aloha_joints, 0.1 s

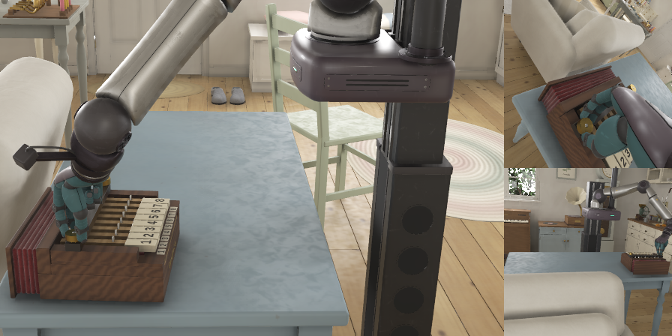R joints -57 74 -17 61 -20 62 125, 520 347 901, 1 0 -100, 47 -88 0, 16, tips 8 34 123, 25 64 124, 7 65 125, -10 41 57, -22 41 52. Torso joints 835. Base. Camera 296 1425 1431, -5 -93 -36, -100 4 2
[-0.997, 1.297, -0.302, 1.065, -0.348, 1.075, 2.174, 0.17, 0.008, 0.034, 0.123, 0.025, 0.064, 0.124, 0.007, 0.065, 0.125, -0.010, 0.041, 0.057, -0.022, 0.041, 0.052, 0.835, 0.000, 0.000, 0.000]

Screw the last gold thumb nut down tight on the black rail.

[-0.993, 1.298, -0.301, 1.059, -0.341, 1.089, 2.178, 0.01, 0.017, 0.052, 0.116, 0.023, 0.057, 0.122, 0.006, 0.055, 0.121, -0.010, 0.041, 0.057, -0.021, 0.041, 0.051, 0.835, 0.000, 0.000, 0.000]
